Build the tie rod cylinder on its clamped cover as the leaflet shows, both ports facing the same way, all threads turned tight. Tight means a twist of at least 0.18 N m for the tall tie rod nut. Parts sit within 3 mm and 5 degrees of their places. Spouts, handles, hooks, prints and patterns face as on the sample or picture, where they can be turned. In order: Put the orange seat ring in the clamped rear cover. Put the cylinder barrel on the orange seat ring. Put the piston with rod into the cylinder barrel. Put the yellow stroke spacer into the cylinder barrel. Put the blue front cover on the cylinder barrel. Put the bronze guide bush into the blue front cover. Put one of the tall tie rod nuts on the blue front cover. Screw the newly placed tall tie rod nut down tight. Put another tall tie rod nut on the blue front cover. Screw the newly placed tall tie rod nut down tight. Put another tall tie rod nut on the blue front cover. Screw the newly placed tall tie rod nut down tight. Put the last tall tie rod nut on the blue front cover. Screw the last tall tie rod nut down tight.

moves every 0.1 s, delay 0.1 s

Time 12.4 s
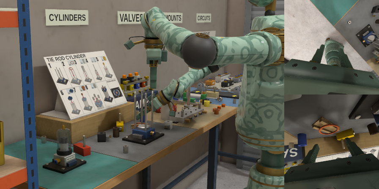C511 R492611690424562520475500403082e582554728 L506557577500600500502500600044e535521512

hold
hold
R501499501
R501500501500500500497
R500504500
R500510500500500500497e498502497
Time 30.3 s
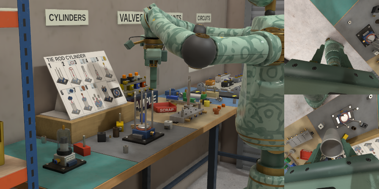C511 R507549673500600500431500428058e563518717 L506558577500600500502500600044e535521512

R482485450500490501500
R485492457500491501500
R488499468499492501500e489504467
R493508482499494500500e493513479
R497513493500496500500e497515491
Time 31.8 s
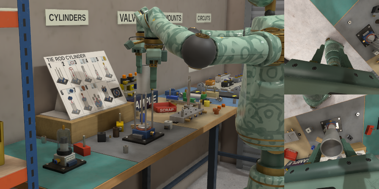C511 R498555650499600501446500416058e552521692 L506558577500600500502500600044e535521512

R501532500
R501534500
R501535500
R501535500
R500535500
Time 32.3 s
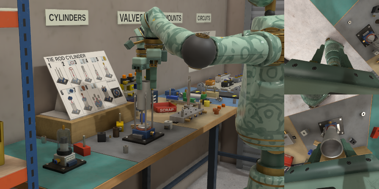C511 R498573650499600501446500416058e553534693 L506558577500600500502500600044e535521512

R500533500e506526496
R501526500
R501517499
R501507500
hold
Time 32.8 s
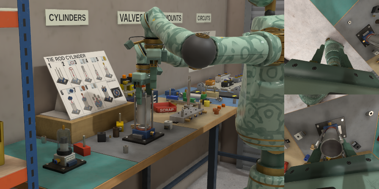C511 R498587650499600501446500416058e556545691 L506557577500600500502500600044e535521512

hold
hold
R500501500
R500505500
R500507500
R501508500
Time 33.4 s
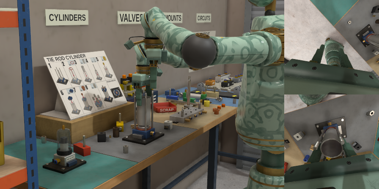C511 R498588650499600501446500416058e556546691 L506558577500600500502500600044e535521512

R501509500
R501509500
R500508500
R500508500
R500508500500500500500
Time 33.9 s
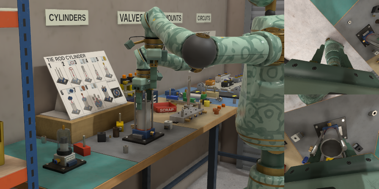C511 R498592650499600500446500416058e557548691 L507557577500600500502500600044e535521512

hold
hold
R501503500
R500500500500500500510
R500499500
hold
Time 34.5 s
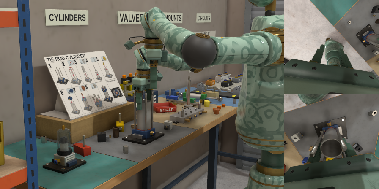C511 R498592650499600501446500416069e557548691 L506558577500600500502500600044e535521512

hold
hold
hold
R501492500
R501483500
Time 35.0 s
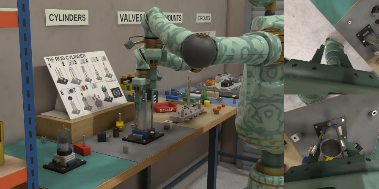C511 R498592650499600500446500416068e557548691 L506558577500600500502500600044e535521512

R500469500
R500458500
R501455501
R502460503500501500500
R506474511500504500500
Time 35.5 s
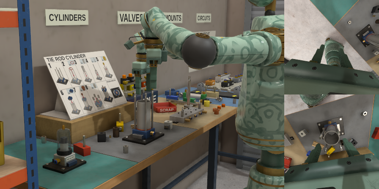C511 R498574650499600500446500416068e554538693 L506558577500600500502500600044e535521512

R511487521500506500496
R517496534500509499500
R521500543500512499500
R524501548500514499500e524503546
R526502550499514499495
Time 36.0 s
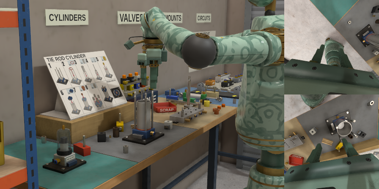C511 R505569665498600501433500425064e558533708 L506558577500600500502500600044e535521512

R525501550500514500500
R525502550500514499500
R525502550500515499500
R525502551500515499495
R525501551500514499500
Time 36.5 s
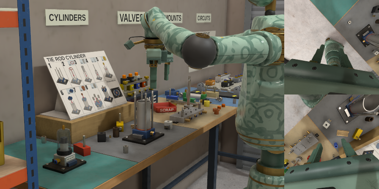C511 R518569692499600500416499445054e574533730 L506558577500600500502500600044e535521512

R525501550500514499500e537501527
R525501549500514500500
R525502549500514500495
R525501550500514499500
R525501550500514499500
